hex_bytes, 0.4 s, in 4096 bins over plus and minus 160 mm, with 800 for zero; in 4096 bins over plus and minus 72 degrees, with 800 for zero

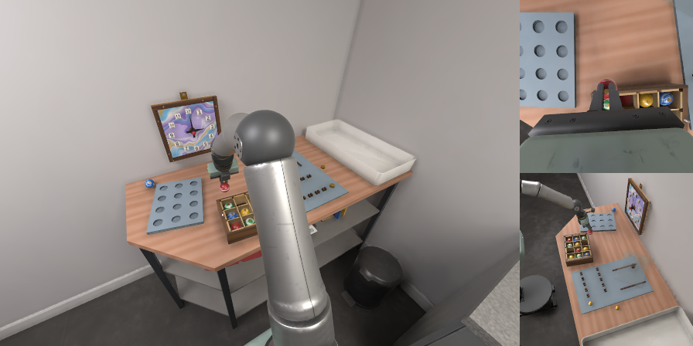R -153 557 651, -13 93 33, 93 0 36, 8. Camera 703, 0 62 78, 100 0 0

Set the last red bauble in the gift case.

59FA597DF7E77C185BEE3
